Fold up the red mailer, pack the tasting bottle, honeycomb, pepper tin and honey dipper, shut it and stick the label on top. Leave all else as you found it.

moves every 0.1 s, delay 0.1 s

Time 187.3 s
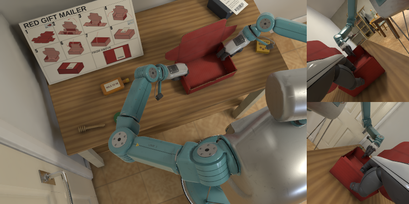C573 R576827398478597490413476457009t517530623i517553621m505555571e669775386 L530826376524596512413527459000t515463624i516444625m506453563e478773296

R502515501t500515496i500496498 L498504500t503487495i503516493
R502515501t500512497i500498499 Lt503489496i500515493
R501515501t500511498i500500501 L500504498t500490497i495514494
Rt499510498i500501501 L501504499t500491497i498512495
Rt499509499i499501501 Li500511496
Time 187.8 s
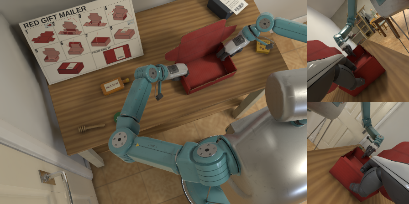C573 R576827398478597490413476457011t517528623i517554622m505554570e669775386 L530826376524596512413527459000t517463624i517444625m506454562e478773296

R502514501i500501500 Li502510496
Lt503491497
Rt499510498 Li501509497
R503513501 Lt502492498i501509497
Ri499500500
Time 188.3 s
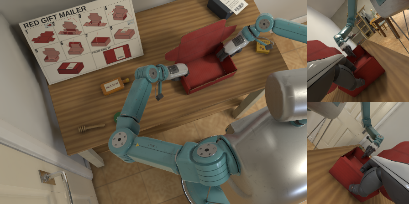C573 R575828397478597490413476457015t516525624i517557623m506553569e668776386 L530826376524596512413527459000t516464624i516444625m506454562e478773296

R503511501497501502500
R503508501497502503500
R503504501497502504500
R502500501497503504500
R502498500496503506500
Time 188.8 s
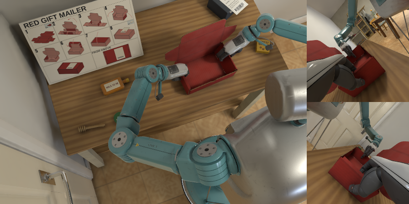C573 R575827397476596489413474459017t516524624i516559624m506553569e669776386 L530826376524596512413527459000t516464625i516444625m506454562e478773296

R503496501495503508500t500511498
R503496501495502510500 L499503500
R503497502496501511500i501497499
R503500502497501509500i501497499
R502505502498501506500
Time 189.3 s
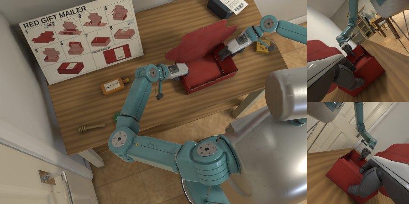C573 R576826397465592484415462463021t515520625i516561624m506551572e672778383 L530826376524596512413527459000t515464625i516444625m506454562e478773296

R502509502
R502513502499500501500
R501515502499500499500
R502517502
R502517502
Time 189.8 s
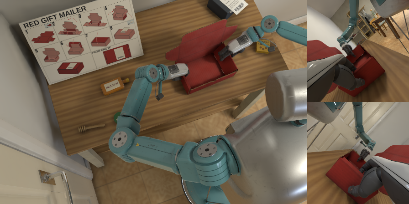C573 R575827397463591484416460463022t516520625i516561624m506553570e671779382 L530826376524596512413527459000t515464625i516443625m506454562e478773296

R502517502498501501500
hold
hold
R502517502498501499500t500517497i500494499
R503517502499501497500t501527493i502485495
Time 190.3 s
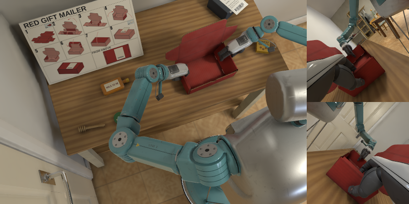C573 R575827397464592485416461463022t516521625i516561624m506554570e671779382 L530826376524596512413527459000t515464625i516443625m506454562e478773296

R503516502500501496500t502535488i504478490e499499502
R504516501500501495500t502535488
R504516501500500495500
R505515501499500496500i502490495
R505514501499501496500
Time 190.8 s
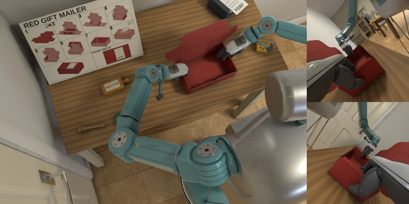C573 R576828397474596490412472461011t516525624i518547619m505555570e671776385 L530826376524596512413527459000t515464625i516443625m506454562e478773296

R505514501499501496500
R505513501
Rt502529490
hold
hold
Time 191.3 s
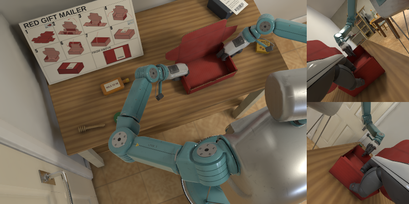C573 R576828398481598493411479460008t516528623i518547620m505555570e670774387 L530826376524596512413527459000t515464625i516443625m506454562e478773296

R504514501t501524492i501496498
R504514500t501521494i500499499
R503515500t501518495i500501500
R503516500t500516496i499502501
R503516500t500515496i499503501
R503517500i499503501
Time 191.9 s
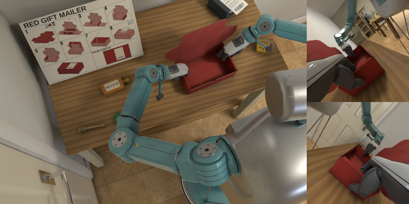C573 R576828398480598493410479461010t516527624i518549620m505554569e670774386 L530826376524596512413527459000t515464625i516443625m506454562e478773296

Rt500514497i500503501
Rt500514497i500503501
Rt500513497
hold
hold
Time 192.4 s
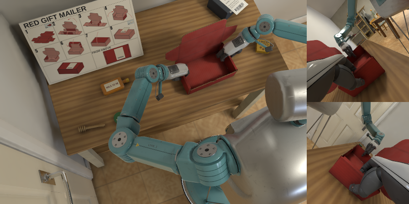C573 R576829398480598493410479461013t516526624i517553622m505554569e670775386 L530826376524596512413527459000t515464625i516443625m506454562e478773296

R500501501500500500500 L500501502
hold
L500501501500500500500
hold
Rt500514497
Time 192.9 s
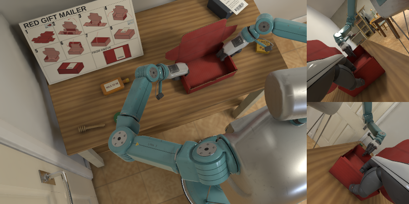C573 R576828398482598494410481460012t516525624i517553622m506552570e669774387 L530826376524596512413526459000t515464625i516444625m506454562e478773297

hold
Rt500516496i500498499
R501504500t501520495i501496498
R501506500i501495498
R501508500i500497499
R501509500
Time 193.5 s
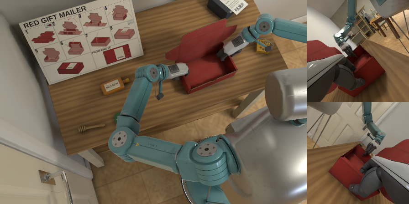C573 R576828398482598494410481460010t516526624i518550620m506552569e669774387 L530826376523596512413526459000t515464625i516444625m506454562e478773296

R502511499
R502512499
R502512499
hold
hold
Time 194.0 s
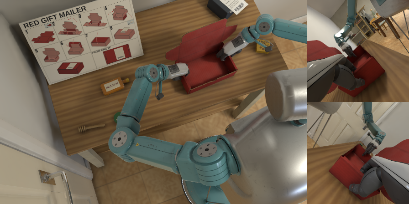C573 R576829398482598495410481460010t516526624i518549620m506553569e669774387 L530826376523596512413527459000t515464625i516444625m506454562e478773297

R502513499
R502515499
R502517499
R502518499
hold
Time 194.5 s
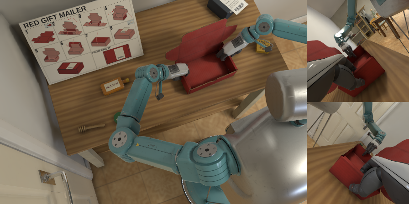C573 R576829398482598495410481460010t517526624i518549620m506553569e669774387 L530826376523596512413526459000t515464625i516444625m506454562e478773297

hold
hold
hold
R500501502500500500500 L500501502
hold
R499502501
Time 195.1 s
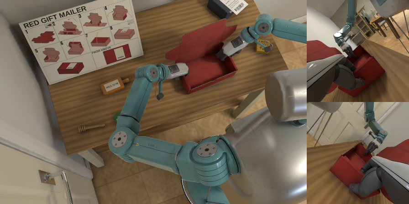C573 R576829398485599497410485459009t517527624i518549620m506552569e669774387 L530826377524596512413526459000t515464625i516444625m506454562e478773297

hold
L500501500
Rm500497499
R500500500t500516496i500502501m501496500
R501497499t499508498i499510503
R502494499t499501500i498517505m500494503
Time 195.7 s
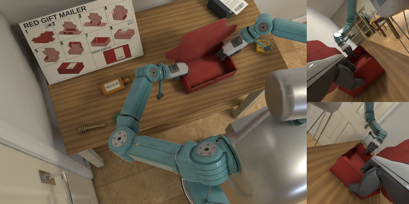C573 R576829398484599496410484459009t517526624i518549620m506552569e669774387 L530826377523596512413526459000t515464625i516444625m506454562e478773297

R503492498498501503500t498499500i497517504m500493506
R505491499497501505500
R508491498495501508500i499505501m500495503
R509492498494500509500t499502500m500496500
R509494498494500508500t500501500
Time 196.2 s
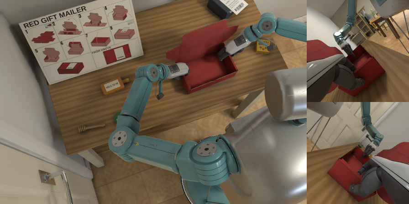C573 R577824397477597492411475461017t515525624i515568625m506545577e674774385 L531826377524596512413526459000t515464625i516444625m506454562e478773297

R507498498495500506500m500497497
R504500497
R502505497499500501500m500500499
R501511498i500499500
R500515499500500499500m500502500
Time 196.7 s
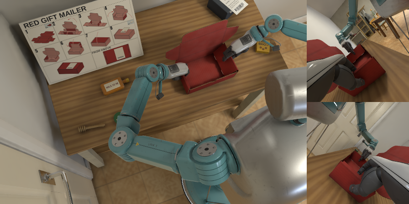C573 R580824396470594486413467463015t515525624i515569626m506542574e676775383 L530826377523596512413526459000t515464625i516444625m506454562e478773297

R501519500i500498499
R502520500500500498500
Rm500499505
Ri500499500
Rm500498507
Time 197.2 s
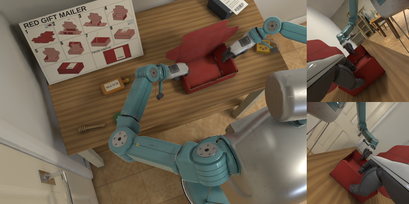C573 R579826396469594488413467462016t515526624i515568625m506545570e675776383 L530826376523596512413526459000t515464625i516444625m506454562e478773297

Ri500500501
Rt500504500i500497500m500498506
R502515500499500497500t500505500i500495500m500498505
R501514500i500499500
R501513499499500497500t500504500
R501512499499500497500t501508498i501492498m500498504
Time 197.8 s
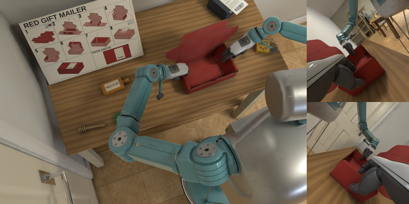C573 R578826396471595489413468462012t515528625i515566626m506545569e675776383 L530826376523596512413526459000t515464625i516444625m506454562e478773297

R500511499499500497500t502519494i503480494m500498501
R499511499499500497500t503529488i505471488m500499499
Rt503530488i504476489m500500498
Rt503530487i504477489m500500498
Rt503529488m500500498
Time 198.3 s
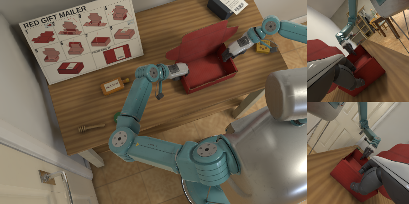C573 R578826396474596489412471462005t515532624i516557623m506545566e674775384 L530826376523596512413526459000t515464625i516444625m506454562e478773297

hold
R501512498m500499498
R501514498
R501516498
R501518498
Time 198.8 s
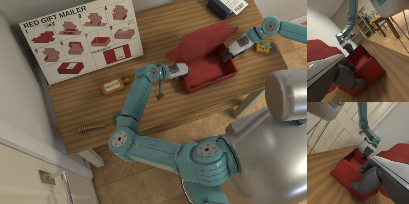C573 R578826396473596489412471462004t516532624i518557623m506547564e674776384 L530826376523596512413526459000t515465625i516444625m506454562e478773297

hold
hold
R502514498499500498500
R502511498499500497500
R502507498500500497500
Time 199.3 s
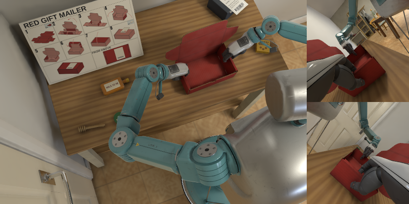C573 R578826396474596490412472462004t516533624i518557624m506547564e674776384 L530826376524596512413526459000t515465625i516444625m506454562e478773297

R502504498500500497500
hold
hold
R502508498499499501500
R502511499498499502500
